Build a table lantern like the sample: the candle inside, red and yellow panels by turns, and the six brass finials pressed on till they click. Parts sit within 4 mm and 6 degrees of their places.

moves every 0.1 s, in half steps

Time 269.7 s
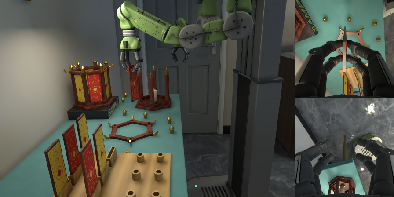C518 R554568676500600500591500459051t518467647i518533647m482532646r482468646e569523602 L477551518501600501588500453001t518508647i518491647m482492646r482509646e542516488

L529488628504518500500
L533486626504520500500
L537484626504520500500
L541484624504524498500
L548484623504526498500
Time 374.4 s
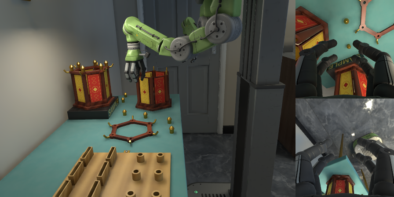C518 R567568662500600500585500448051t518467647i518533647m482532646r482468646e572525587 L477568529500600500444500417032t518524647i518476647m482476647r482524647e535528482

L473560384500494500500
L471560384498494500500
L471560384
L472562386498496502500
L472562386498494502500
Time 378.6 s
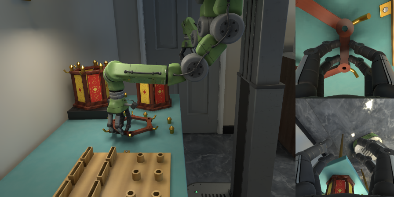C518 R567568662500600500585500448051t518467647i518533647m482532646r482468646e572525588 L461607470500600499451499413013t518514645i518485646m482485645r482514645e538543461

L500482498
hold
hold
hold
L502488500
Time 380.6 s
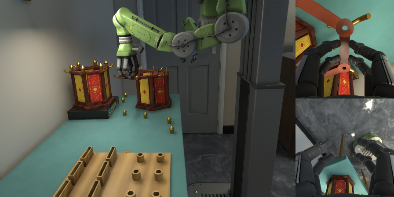C518 R567568662500600500585500448051t518467647i518533647m482532646r482468646e572525588 L472557513500600500445500417013t518514645i518485646m482485645r482514645e534522476

L531478590502504500500
L533492592
L533502592502502498500
L533502592502502498500
L533494594502504500500
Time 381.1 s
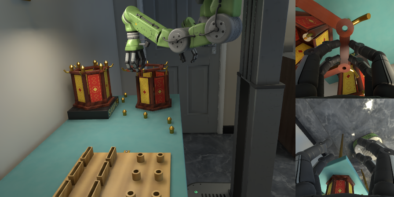C518 R567568662500600500585500448051t518467647i518533647m482532646r482468646e572525587 L480555537501600500443501418013t518514645i518485646m482485645r482514645e532519488

L533488592
L530488580504504500500
L527496566504504500500
L517510543
L510520523
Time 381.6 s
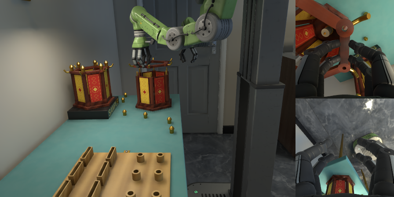C518 R567568662500600500585500448051t518467647i518533647m482532646r482468646e572525587 L487554557501600500440501420013t518514645i518485646m482485645r482514645e531518500

L505518508
L504508500
hold
L502500496
hold
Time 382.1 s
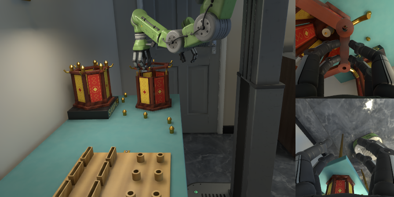C518 R567568662500600500585500448051t518467647i518533647m482532646r482468646e572525587 L487557558501600501440501420013t518514645i518485646m482485645r482514645e531521500

L502498498t500471484i500543471
L502498498
L504504496
L504508494
L504512494
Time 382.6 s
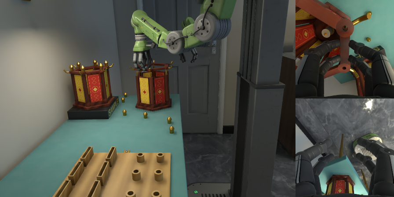C518 R567568662500600500585500448051t518467647i518533647m482532646r482468646e572525587 L487558558501600501440502420013t518514645i518485646m482485645r482514645e531522500

L504514496e504506498
L504514498e504504498
L502512498e504502498
L502516496e504506498
L502520496e504508498
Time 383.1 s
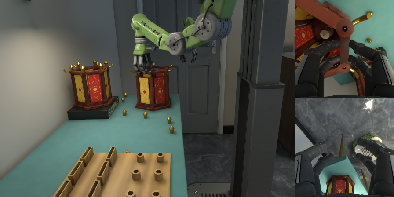C518 R567568662500600500585500448051t518467647i518533647m482532646r482468646e572525587 L487563558501600501440501420013t518514645i518485646m482485645r482514645e532523499

L502524498e504510498
L502520498e504508498
L502512498
hold
hold
hold
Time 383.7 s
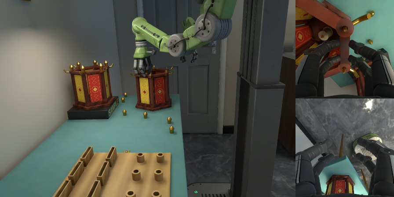C518 R567568662500600500585500448051t518467647i518533647m482532646r482468646e572525587 L487567558501600501440502420015t518515646i518484646m482484646r482515646e533525498

Lt500484493i500524488m500524489r500477489
Lt500501500i500501500m500501500r500499500
Li500499500m500499500r500501500
Lt500501500i500499500m500499500r500501500
Lt500501500i500499500m500499500r500501500
Lt500502500i500498500m500498500r500502500
Lt500507500i500494500m500494500r500507500
Lt500507500i500494500m500494500
hold
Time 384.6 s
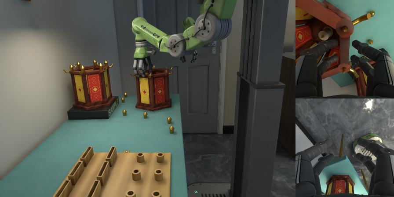C518 R567568662500600500585500448051t518467647i518533647m482532646r482468646e572525587 L487567558501600501440502420030t518523646i518477646m482478646r482522646e533525498

Li500498500
L502490498
L502474498
L502454496
L502436494
